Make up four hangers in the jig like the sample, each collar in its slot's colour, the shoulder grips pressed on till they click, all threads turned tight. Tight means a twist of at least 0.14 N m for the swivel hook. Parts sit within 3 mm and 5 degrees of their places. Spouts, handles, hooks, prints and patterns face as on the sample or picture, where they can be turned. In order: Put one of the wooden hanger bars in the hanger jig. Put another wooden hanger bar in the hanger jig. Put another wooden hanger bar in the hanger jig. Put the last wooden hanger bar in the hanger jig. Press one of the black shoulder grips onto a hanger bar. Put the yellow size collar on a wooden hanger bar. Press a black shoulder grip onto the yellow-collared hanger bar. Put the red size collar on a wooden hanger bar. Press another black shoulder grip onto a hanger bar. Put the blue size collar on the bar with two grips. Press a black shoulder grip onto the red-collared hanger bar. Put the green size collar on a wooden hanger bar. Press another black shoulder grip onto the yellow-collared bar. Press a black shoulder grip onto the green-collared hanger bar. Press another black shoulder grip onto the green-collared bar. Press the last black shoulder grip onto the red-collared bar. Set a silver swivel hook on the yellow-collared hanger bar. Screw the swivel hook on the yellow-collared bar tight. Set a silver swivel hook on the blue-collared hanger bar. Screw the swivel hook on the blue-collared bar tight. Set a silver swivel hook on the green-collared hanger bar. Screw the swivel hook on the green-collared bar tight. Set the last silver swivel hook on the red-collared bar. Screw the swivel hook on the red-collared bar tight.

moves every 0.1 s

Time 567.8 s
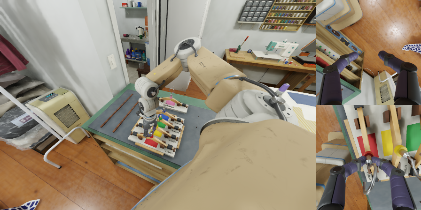C543 R493631329500600500564500576006t500490645i500512646e532531350 L394603239500600500409500458041t500529646i500471646e387518189 E452543

R501499499500544500500
R501499499500550500500
R500498499500554500500e499503500
R501498499500554500500
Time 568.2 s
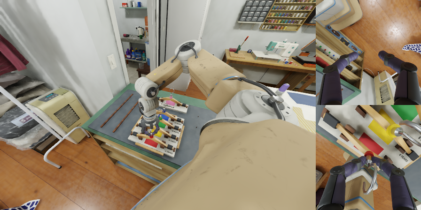C543 R493631329500600500599500517006t500490645i500512646e533533351 L394604239500600500409500458041t500529646i500471646e387518189 E452543

R501498499500554500500
R501499499500554500500
R500499499500553500500e501503501
R501499499500553500500
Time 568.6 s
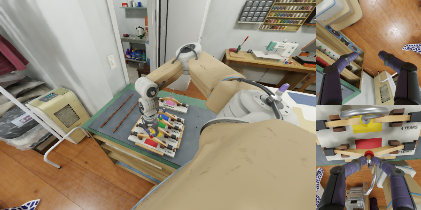C543 R493631329500600500583500444006t500490645i500512646e534535351 L394603239500600500409500458041t500529646i500471646e387518189 E452543

R501498499500554500500
R501498499500554500500
R500499500500554500500e500503500
R501499500500554500500
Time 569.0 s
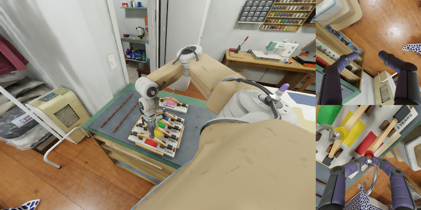C543 R493632329500600499521499402006t500490645i500512646e535537351 L394604239500600500409500458041t500529646i500471646e387518189 E452543

R500498499500553500500
R501499499500554500500
R500499499500554500500e499502500
R501499499500554500500
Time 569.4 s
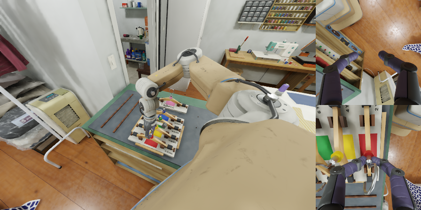C543 R493632329500600499447499415005t500490645i500512646e536539351 L394604240500600500409500458041t500529646i500471646e386519190 E452543

R500498499500553500500
R500499499500553500500e497498500
R500499499500553500500
R500498499500554500500e497498499 Le501501502
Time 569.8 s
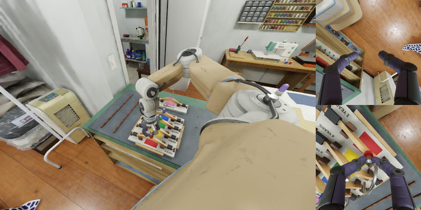C543 R493632329500600500403499475005t500490645i500512646e536539351 L394604240500600500409500458041t500529646i500471646e386518190 E452543

R500499499500555500500
R500499499500552500500
R500499499500548500500
R500499499500541500500
